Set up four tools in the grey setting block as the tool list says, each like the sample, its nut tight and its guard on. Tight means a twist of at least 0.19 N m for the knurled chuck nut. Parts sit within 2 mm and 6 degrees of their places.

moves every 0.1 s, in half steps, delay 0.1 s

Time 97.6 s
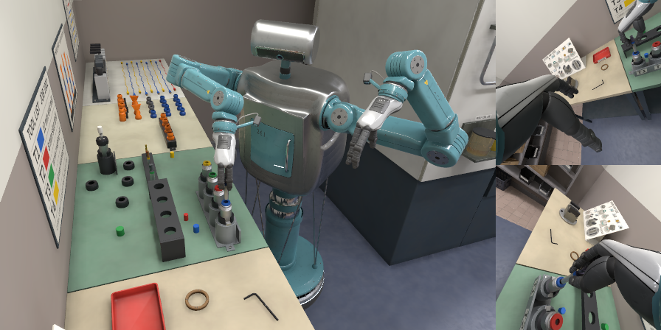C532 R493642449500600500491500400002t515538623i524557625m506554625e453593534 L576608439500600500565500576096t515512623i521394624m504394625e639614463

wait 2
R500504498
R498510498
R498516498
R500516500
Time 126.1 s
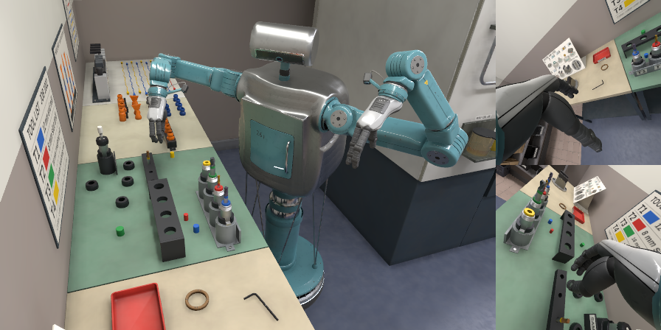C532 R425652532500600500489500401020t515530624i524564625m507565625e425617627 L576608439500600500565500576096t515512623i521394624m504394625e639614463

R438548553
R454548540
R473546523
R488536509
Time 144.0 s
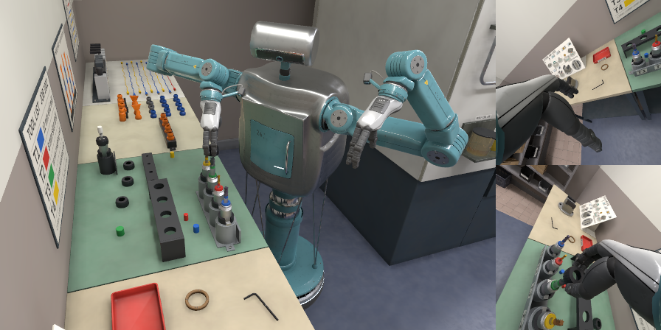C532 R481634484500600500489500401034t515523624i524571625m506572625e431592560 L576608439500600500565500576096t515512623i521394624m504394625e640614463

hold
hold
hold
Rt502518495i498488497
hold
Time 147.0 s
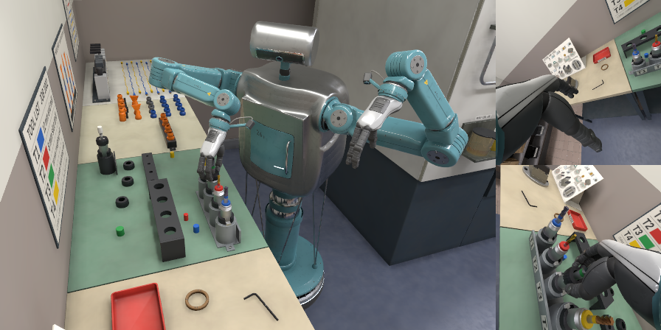C532 R481656483501600500430500428034t515522624i524571625m506572625e437598546 L576608439500600500565500576096t515512623i521394624m504394625e640614463

R500502500500598500500e567490437
R502502500502594502500e578462449 Le498500500
R502502500502578502500t503519496m500491498e572452465
R502500500500558500500
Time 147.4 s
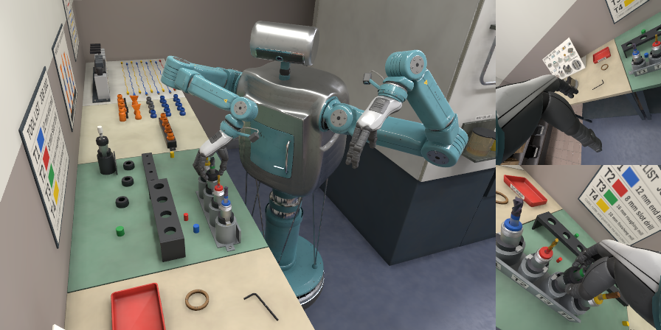C532 R481656483500600500402500482034t515522624i524571625m506572625e452592535 L576608439500600500565500576096t515512623i521394624m504394625e639614463

R500500502500534500500
hold
hold
R502502500500490500500t502515497i498492498m500494498
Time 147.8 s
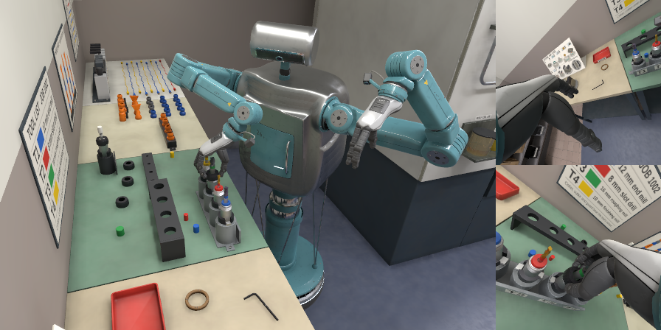C532 R481656483500600500400500492034t516522624i524571625m506571625e455592534 L576608439500600500565500576096t515512623i521394624m504394625e640614463

R502502500500482500500t500505499i499497499m500498499
R502502500500468498500t500499500i500501500m500501500
R500502500500452498500t499498500m500501500
R500502500500430500500t499498500i500501500m500501500e454494538
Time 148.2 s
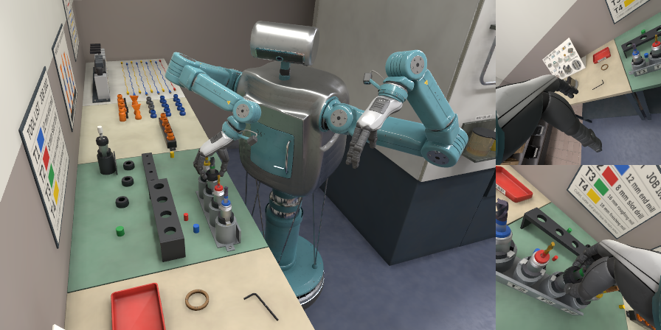C532 R481656483500600500406500465038t516520624i524573625m506573625e451592537 L576608439500600500565500576096t515512623i521394624m504394625e639614463

R500500500500410500500t499498500i500502500m500502500
R500500502500398500500t499496500i500504500m500504500e427506567
R498500502500392498500
R498500500500392498500i500502500e429520579
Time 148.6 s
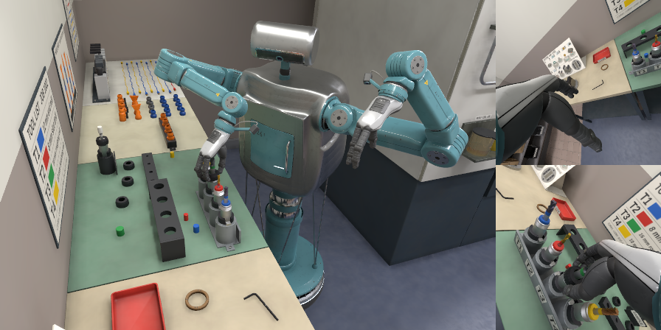C532 R481656484500600501447501415045t516517624i524576625m506577625e437593549 L576608439500600500565500576096t515512623i521394624m504394625e639614463

R498498500498392498500
R500498500498398500500
R498500500500406500500e468522543
R496500498500412498500
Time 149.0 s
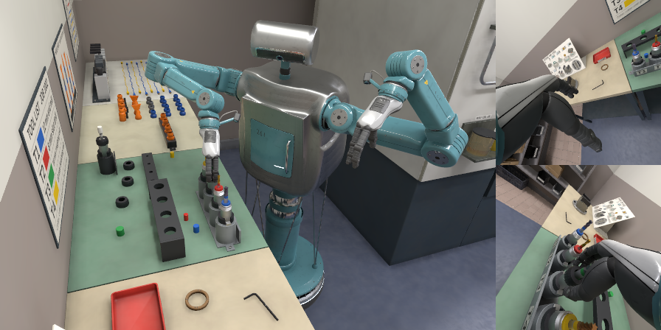C532 R481656484499600501526501403046t515516624i524577625m506577625e428598561 L576608439500600500565500576096t515512623i521394624m504394625e639614463

R496498498500414498500
R498498498500414498500e488566490
R498500498500410498500
R498502498500404500500
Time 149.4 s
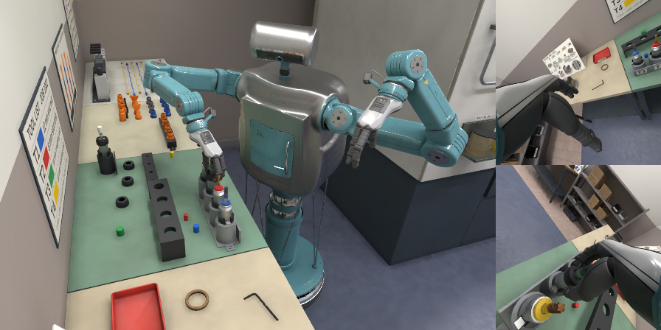C532 R480656484500600501578500437046t515516624i524577625m506577625e425610560 L576608439500600500565500576096t515512623i521394624m504394625e640614463

R500500498500398500500
R502500498500392500500
R502502498500390500500e557518418
R500502500500390502500
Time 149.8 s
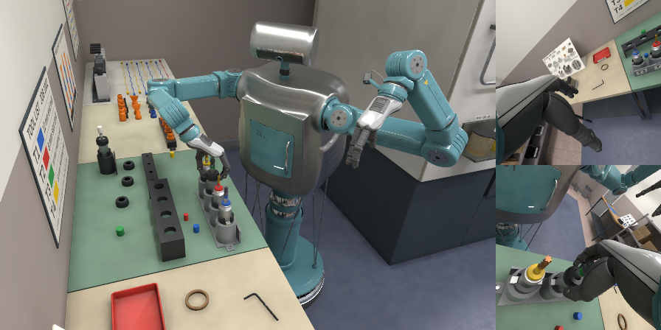C532 R480656483501600500600499500046t515516624i524577625m506577625e433617546 L576608439500600500565500576096t515512623i521394624m504394625e640614463

R500500500500390502500
R500500498500390502500e587482424
R500500498500394502500e587462436
R502498500500398504500e584446447
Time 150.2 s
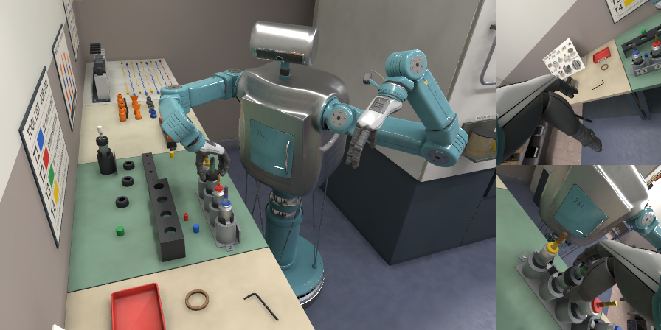C532 R480656483502600500571498571046t515516624i524577625m506577625e450615530 L576608439500600500565500576096t515512623i521394624m504394625e640614463

R502500500498396504500e586422461
R500498498498394504500t500501500e585418473
R496496498500404504500t500506500i500495500m500495500e571438485
R498498500500424502500
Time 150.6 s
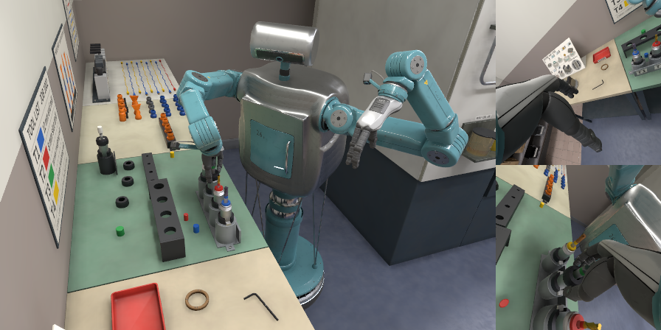C532 R481656483500600500498500600041t516519624i524574625m506575625e466601524 L577608439500600500565500576096t515512623i521394624m504394625e640614463

R498500500500452502500i500495500
R498502500500482500500t500504500i500501500m501495500e506492500
R500500500500512500500t499500500i499500500m501500500
R500500500498536500500t500508499i499496500m500497499
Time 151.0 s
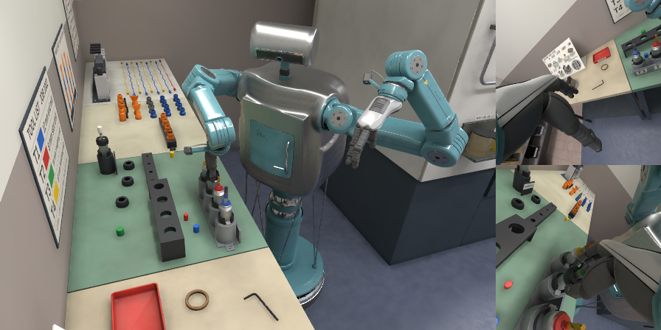C532 R480656483500600500488500599038t515521625i524574625m507573626e468598524 L576608439500600500565500576096t515512623i521394624m504394625e639614463

R500500500498560500500t501515497i499492499m499493498e472522503
R500502500500584500500t502513497m499493498e450544510
R498502500502600500500t502514497i499491498m500493498e431556519
R498502500500608500500t502514497e417548535
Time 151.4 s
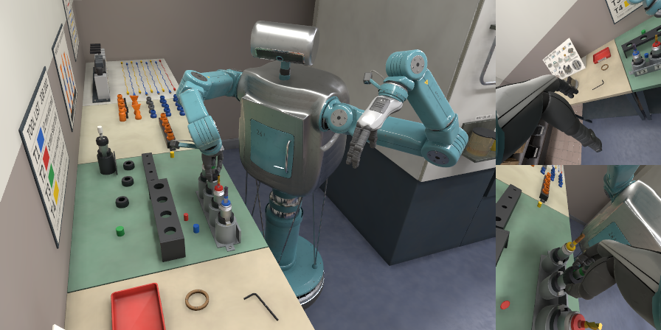C532 R481656483500600500543500590035t515522624i524572625m506571625e459606526 L576608439500600500565500576096t515512623i521394624m504394625e639614463

R498500500500610500500t503516496i499491498m500493498
R498500502500610500500t503518496i499490498m500492498
R498500502500610498500t504520495i499489497m500491497e413492576
R498500502500610498500
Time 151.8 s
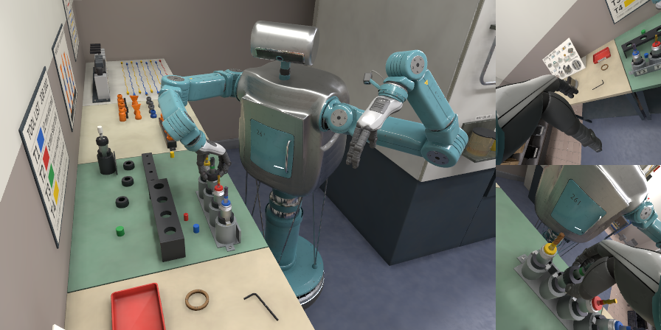C532 R480656483499600500594501533034t514523624i524572625m506571625e441609539 L576608439500600500565500576096t515512623i521394624m504394625e639614463

R498500502500610500500i498489498e430474591
R498500502498612500500
R500500504498608500500e465442579
R500500504498604498500
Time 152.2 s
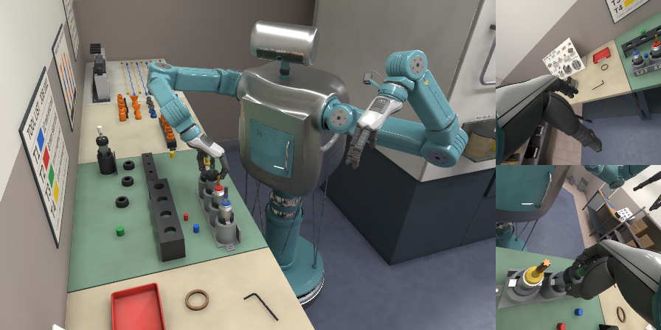C532 R480656483499600500589501455034t515523624i524572625m506571625e429601556 L576608439500600500565500576096t515512623i521394624m504394625e639614463

R502500502498596498500e514406545
R502500502498584500500
R504500502500574500500e574374509
R504500502500564500500
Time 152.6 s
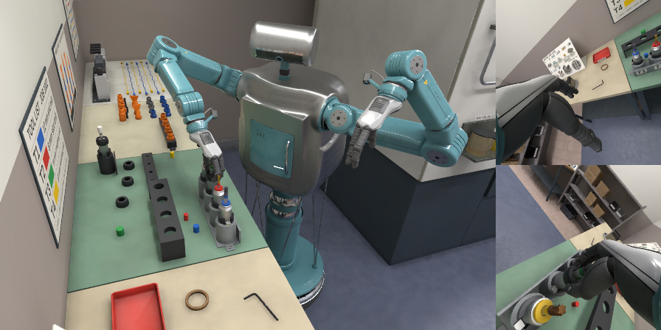C532 R480656483500600500546500411034t515522624i524572626m506571625e437579562 L576608439500600500565500576096t515512623i521394624m504394625e639614463

R502500502500550500500
R502500502500540500500
R500500500500536502500
R500500502500534502500e627442479
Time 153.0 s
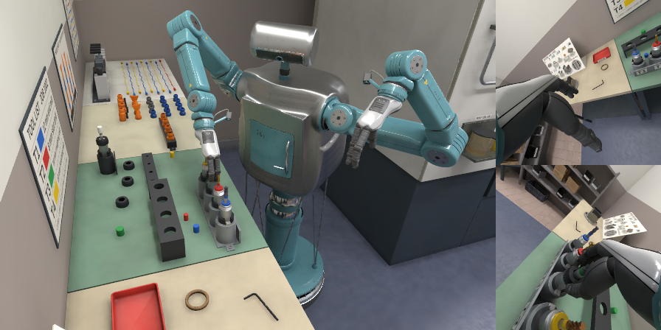C532 R480656483501600500515500401034t514522624i524572626m506571625e459561559 L576608439500600500565500576096t515512623i521394624m504394625e639614463

R502502504500534502500t506520495m499491498e562474491
R502502502500536500500e498502500
R500502500500558500500e466520495
R500502500502588502500e469530475
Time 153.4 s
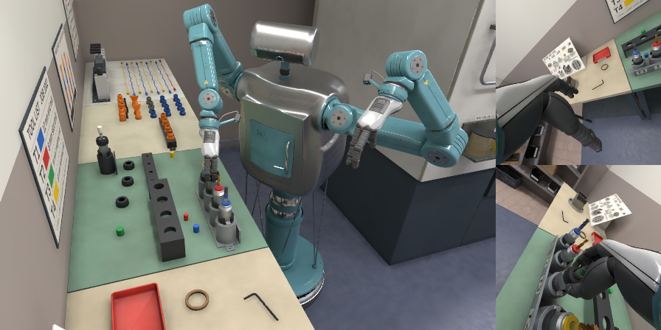C532 R480656483501600500484500401034t516522624i523572626m505570625e464560558 L576608439500600500565500576096t515512623i521394624m504394625e639614463

R502500500500606502500e480538455
R502500500500610502500e491550438
R502500500500610502500e495564426
R502500500502608500500e497576422
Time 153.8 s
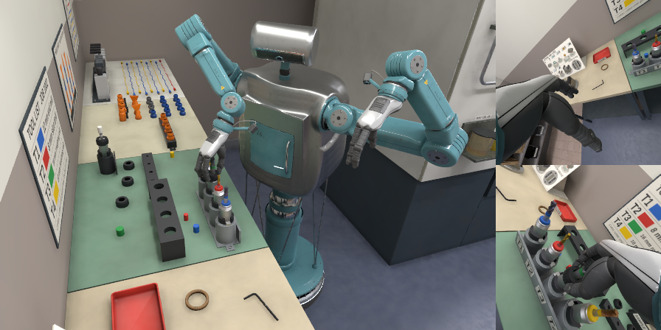C532 R480656483500600499419500441034t516522624i523572626m505570625e460570546 L576608439500600500565500576096t515512623i521394624m504394625e640614463

R502500500502594500500e497578432
R502502500502574502500e494572448
R502502500502544502500e495550468
Rt502520495
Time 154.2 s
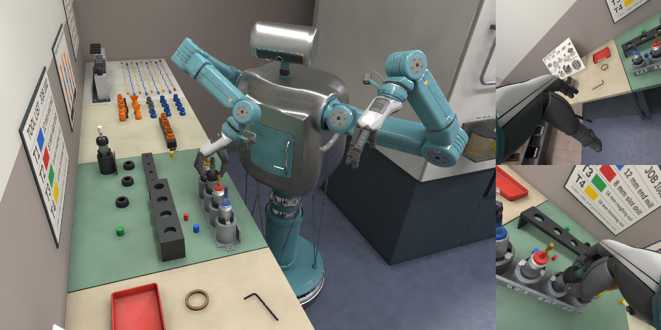C532 R481656484500600500400500491034t516522624i523572626m505570625e459584536 L576608439500600500565500576096t515512623i521394624m504394625e639614463

hold
hold
R502500500500492500500t501512498i500493499m500495499
R502500500500482500500t500502500i500499500m500499500e484504507
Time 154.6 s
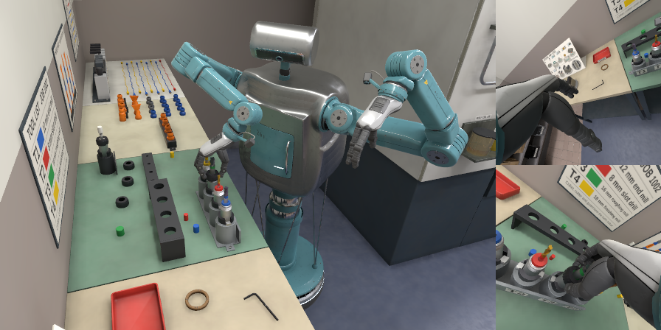C532 R481656484500600500401500489034t516522624i524573626m505571625e459584535 L576608439500600500565500576096t515512623i521394624m504394625e639614463

R500500500500468500500t500499500i500501500m500501500e470514511
R500502500500452500500t500498500i500501500m500501500
R500502500500430500500t500498500i500501500m500502500
R500500500500410500500t500497500i500502500m500502500
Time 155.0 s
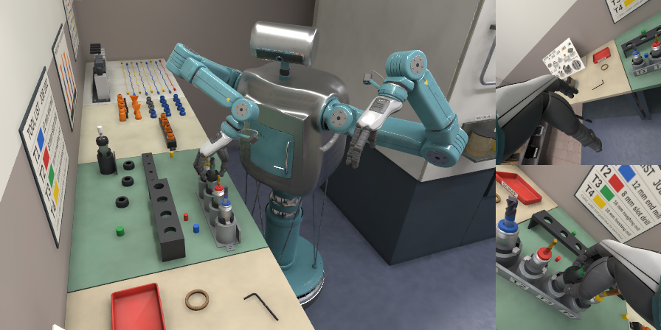C532 R481656483500600500414500450039t516520625i524574626m505574626e451586540 L576608439500600500565500576096t515512623i521394624m504394625e640614463

R500500502500398500500t500496500i500504500m501504500
R500500502500392500500t499497500i500503500e425516571
R498500502500392500500
R498500502500394500500
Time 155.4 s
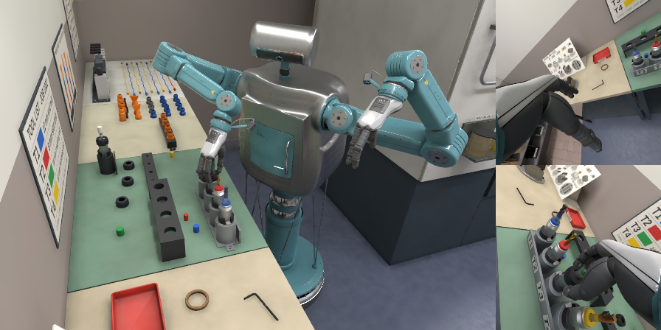C532 R481656484500600500464500407046t516517625i524578626m506577626e436589554 L576608439500600500565500576096t515512623i521394624m504394625e639614463

R498500500500400500500e450536556
R498500498500408498500
R498500498500414498500
R498500498500416498500
